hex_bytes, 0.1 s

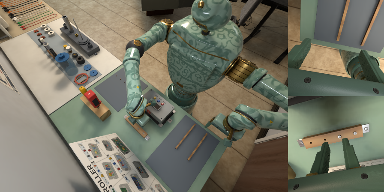R -26 662 232, 2 100 1, 71 -1 -70, 25. L 352 630 165, 0 100 0, -72 1 70, 90. Base. Camera 1616, 0 86 51, 100 0 0

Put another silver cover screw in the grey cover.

7CF8178BF8117F87FFC6D8008008008008008002E3800800800
